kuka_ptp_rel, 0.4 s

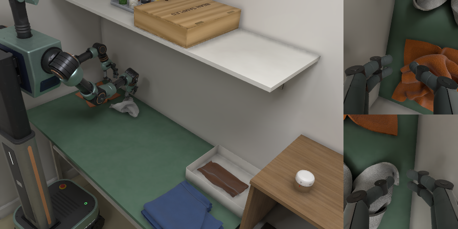R joints 31 -8 61 14 -70 -4, 655 -80 72, 34 37 -87, 93 0 36, 21, tips 0 -20 145, 12 18 146, -12 19 147. L joints 38 -13 62 -2 -85 7, 659 87 127, 25 -17 -95, -97 -4 -24, 29, tips 0 24 146, 12 -22 147, -12 -22 147. Torso joints 786. Base. Camera -710 -1380 1243, 67 47 -58, 60 -80 4

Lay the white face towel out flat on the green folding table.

R: PTP_REL {A1 1.57, A2 0.01, A3 -6.51, A4 0.36, A5 4.86, A6 -0.80}
R: GRIP(21.5)
L: GRIP(29.3)
